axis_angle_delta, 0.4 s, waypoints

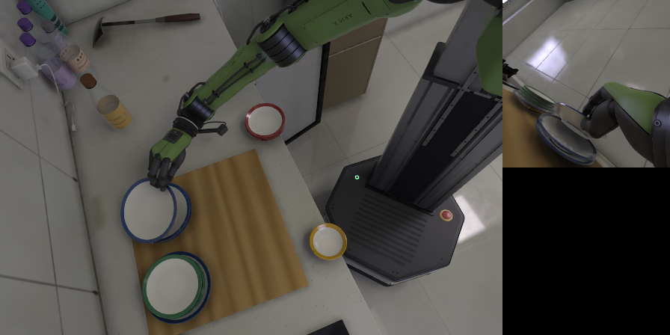R 440 -577 487, 79 2 -61, 61 1 79, 0, tips 15 43 122, 22 56 124, 4 55 123, -10 44 55. Base. Camera 570 -157 1254, -31 -29 -90, -48 87 -11

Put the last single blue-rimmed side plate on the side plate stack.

position: 0.0 0.2 -1.9; rotation: 0.00 -0.01 -1.00 2.5; thumb: -0.1 0.2 -0.1; index: 0.0 -0.2 -0.1; middle: 0.1 -0.1 -0.1; ring: 0.0 -0.1 0.1
base: 0.0 0.0 0.0
